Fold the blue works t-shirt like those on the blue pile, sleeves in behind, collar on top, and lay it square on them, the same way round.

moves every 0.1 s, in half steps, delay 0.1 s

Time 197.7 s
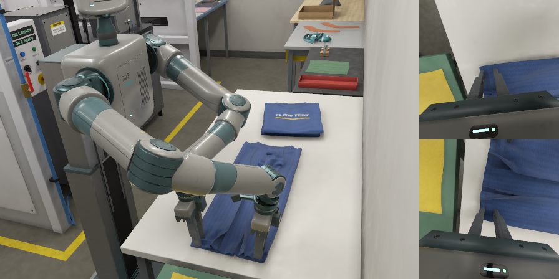C529 R524712459490599504532500595022e465604420 L478713475510599497533500595023e512637551

R501504510500500500493 L502504511500500500492
R502504511 L502504511
R502504511500500500494 L504504510500500500495
R502504511 L505504512
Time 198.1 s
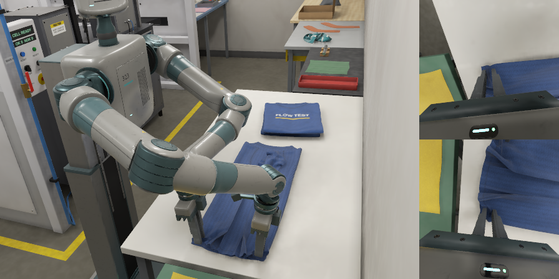C529 R524713460490599504532500595010e466604421 L479713476510599496533500595011e513637552

R501504510500500500497 L505504512500500500496
R501504510 L505504512
R501504510 L505504512501500502495
R501504510 L504504510
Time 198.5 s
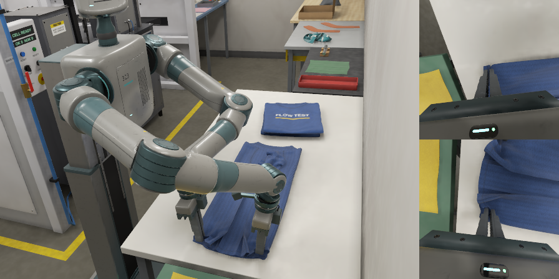C529 R525713461490599503532500595006e467604422 L479713478510599496533501594002e514637554

R499504508 L504504510
hold
hold
L501506504
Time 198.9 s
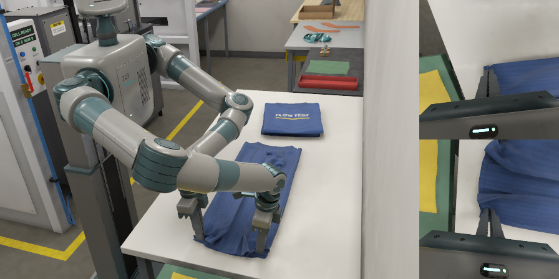C529 R525713462490599503533500595006e467604422 L480713478509600496533501594002e515637554

hold
hold
R498504504 L501504504
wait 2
R501490507498500501500 L501492507499500498500
R504478510 L502478511
R506464513496500501495 L502464514497500500500
R508456515496502501500 L502454517496500501500
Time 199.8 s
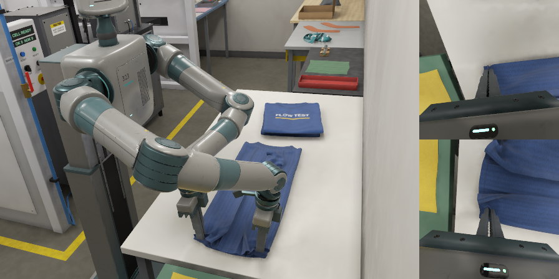C529 R526710463490599502532501595002e468603423 L480710480510599496533501594002e516636555

R507450517494502502500 L501450520496500501500
R510448521 L503446521496500501500
R513444524494500502500 L505444524496500501500
R517440528494500502500 L509442529494500502500
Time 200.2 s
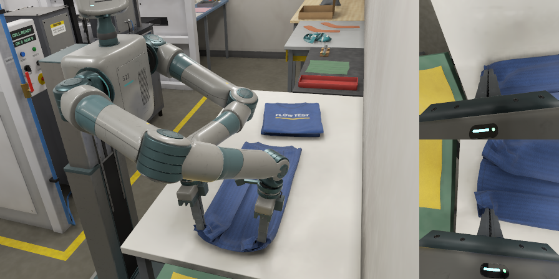C529 R527703465489599500533504594002e470598424 L481703482509599493533504594002e521632559

R519438534491500502500 L511438533493500504500
R519436540491500502500 L513436539493500504500
R520434541490500504500e540462542 L513434545491500502500
R520432544491500505500e541460547 L514434546491500502500
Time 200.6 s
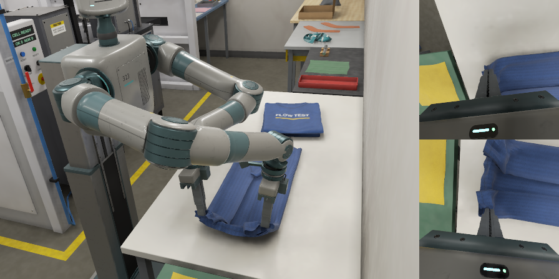C529 R530692471487599495533509594002e475591430 L483692488507599489532508594002e527627566

R521434545493500504500e538460546 L514434546493500504500
R521436545491500502500 L514438546493500504500
R517440544491500502500 L514440543494500502500
R517444544 L513446542494502502500
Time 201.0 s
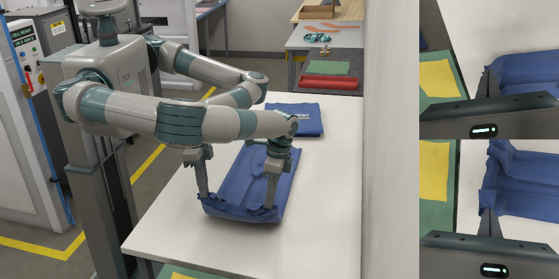C529 R534681478485598490533514593002e481584437 L485681496506598483532514594002e533622575

R516450542494500502500 L513450542494500502500
R516452539494500502500 L513454539494500502500
R513458536494500502500 L510458536
R511462533494500502500 L511462533497500503500
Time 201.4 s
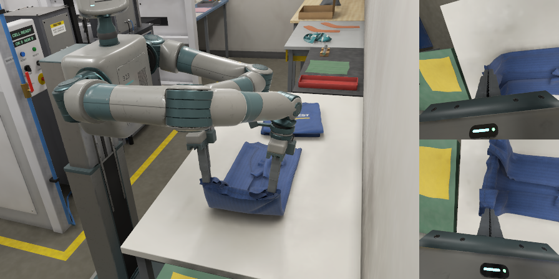C529 R537672485484598487533518593002e485580444 L488672503505598480532518593002e536619582

R509466532 L508466530497500503500
R509470529496500501500 L508470527496500501500
R506480522 L506480519
hold
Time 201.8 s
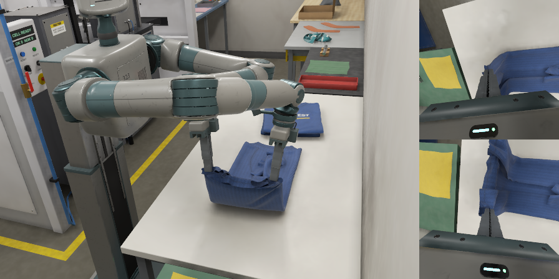C529 R539667491483597484533520592002e488577449 L490667508504597478532520593002e539616588

hold
hold
hold
hold
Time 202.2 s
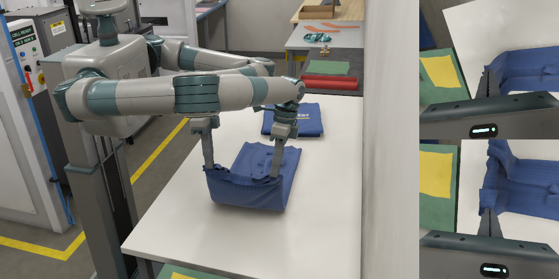C529 R539666491483597484533521592002e488577449 L490666508504597477532520592002e539616588

R497498500
hold
hold
hold
hold
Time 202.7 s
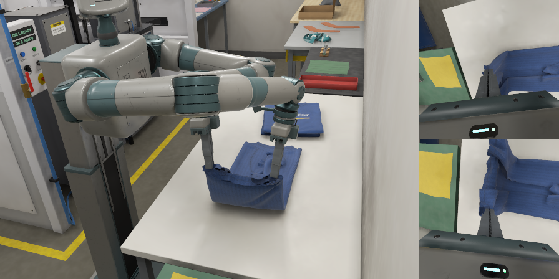C529 R539666491483597484533521592002e488577449 L490666508504597477532520592002e539616588

R501478510497500500500 L499478511498500501500
R504456520496500501500 L504456520496500501500
R508440527494500502500 L508440527494500502500
R509440529494500502500 L507440529494500502500
R506458522 L504458520
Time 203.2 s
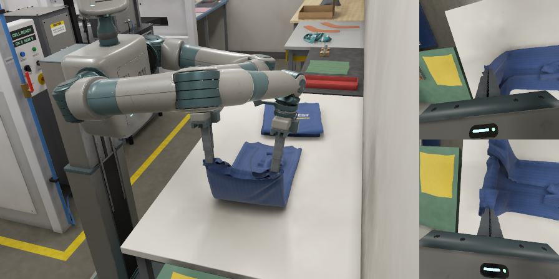C529 R540659494482597482532523592002e489573454 L491659511503597475532523592002e541612593

hold
R498492501 L498494501
hold
hold
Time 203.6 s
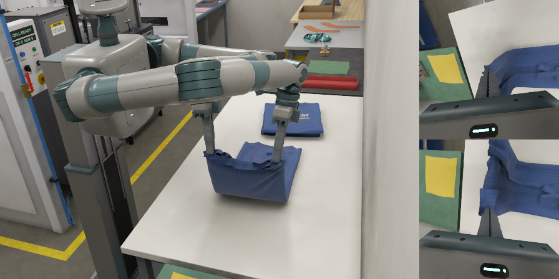C529 R541656496482596481532524592002e490571455 L492655513502597474532524592002e541610594

hold
hold
hold
B500502500
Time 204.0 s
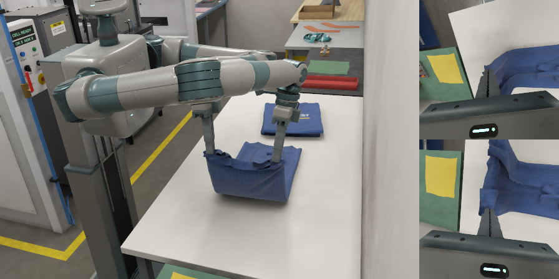C529 R541655496482596481532524592002e490571455 L491655513502597474532524592002e541610594

B500508500
B500517500
B500528500
B500539500
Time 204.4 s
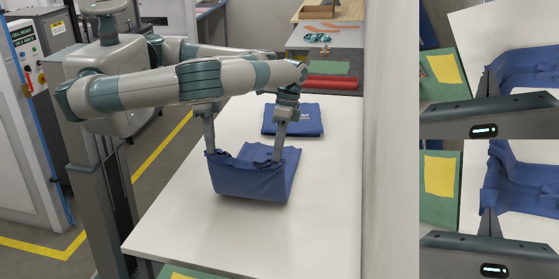C529 R542656499482597482532524592002e492571461 L493655516503597475532523592002e543610600

B500548500
B500555500
B500561500
B500566500
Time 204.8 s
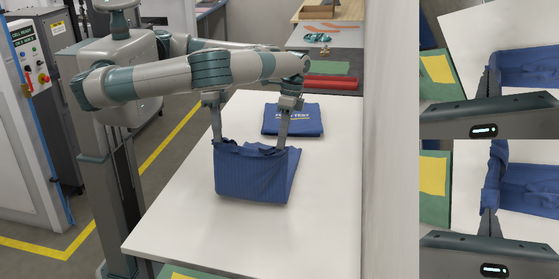C529 R549656520482596481532524592002e499571483 L500655537502597474532524592002e551610621

B500569500
B501570500
B501569500
B500566500
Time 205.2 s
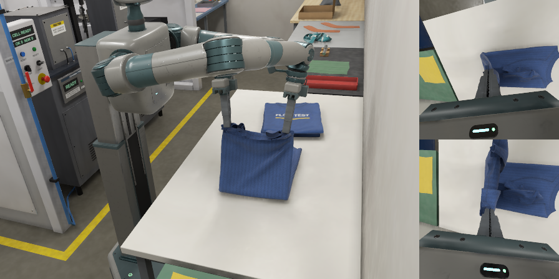C529 R559655548482596481532524591002e509571510 L509655565502597474532524592002e560610649

B500562500
B500557500
B500550500
B500541500
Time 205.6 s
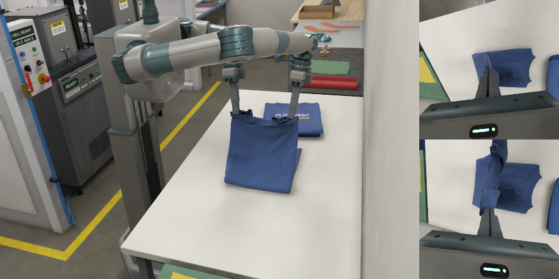C529 R568655572482596481532525591002e517571533 L518655589502597474532524592002e568610672

B500531500
B500521500
B500511500
hold
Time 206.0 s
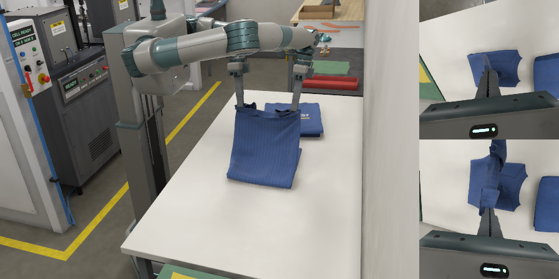C529 R572656584481596481532525591002e520571542 L522655601502597474532524592002e572610681

hold
hold
hold
hold
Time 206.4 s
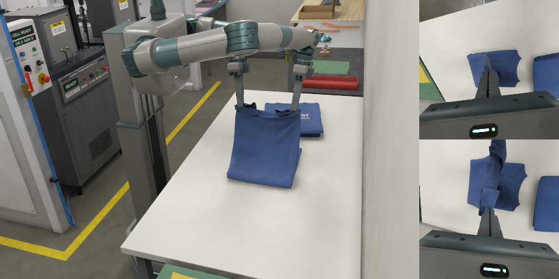C529 R571656583482596481532524592002e520571542 L522655600502597474532523592002e572610681

hold
hold
hold
hold
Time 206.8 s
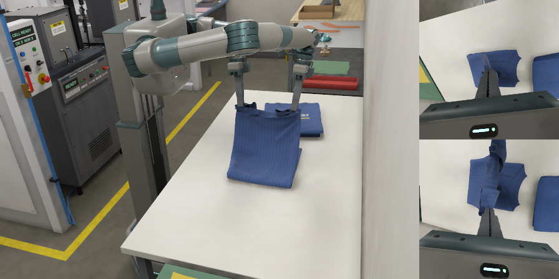C529 R572656583482596481532524591002e520571543 L522655601502597474532524592002e572610681

R501512510 L502512511498500501500
R507526520497500500500 L506526522496500501500
R511538530496500501500 L509540532494500502500
R515544535493500501500 L513546536494500502500
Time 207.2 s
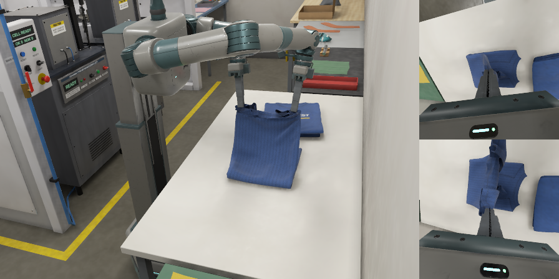C529 R572658585481596480532525591002e522574545 L523658602502596473532525591002e572614686

R516550539493500501500 L514552541494500502500
R516558542493498501500 L514558541494500502500
R515564545493498501500 L514566543491500502500
R517570546493498501500 L517572546491500502500
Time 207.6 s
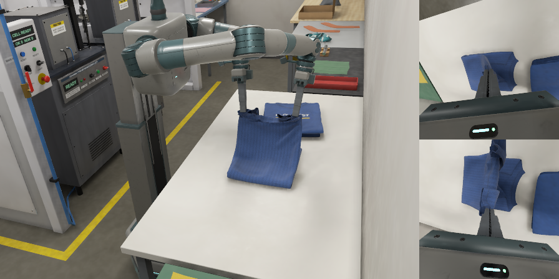C529 R575668592480595476532529590002e528581555 L526668609500595470531529590002e572624699

R518576548491500502500 L517578549491500502500
R519580549491500502500 L517580549491500502500e477558608
R517582546490500501500 L515580548490500504500e472552607
R515580545490500501500 L514580546490500504500
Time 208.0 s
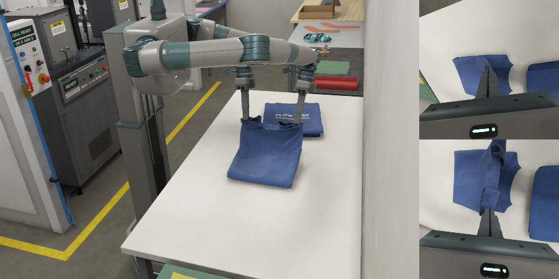C529 R579682600478593472531534589002e533592568 L529682618499594465531534589002e568634717

R513574542493500501500 L513576542491500502500
R512570538493498501500 L512570538493500501500
R511562530493498501500 L512562532493500501500
R508556527 L508556527494500502500
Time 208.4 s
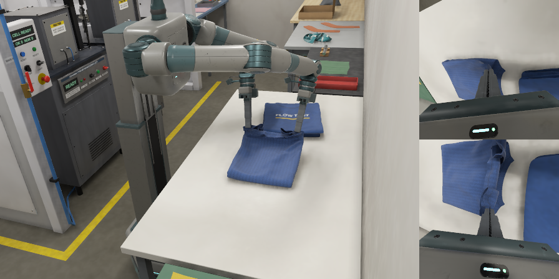C529 R582695608477591467530539587002e535603582 L531695625497592460530539587002e561642732

R507550523494500500500 L507552523494500502500
R506544522 L506546522496500501500e479512545
R503528513497500500500 L503530513
R500512506 L500512506497500500500
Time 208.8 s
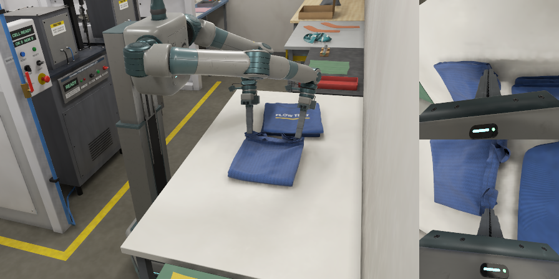C529 R583704612476590464530542586002e535611590 L533704629496590457530542586002e557645740

R497502500
hold
hold
hold
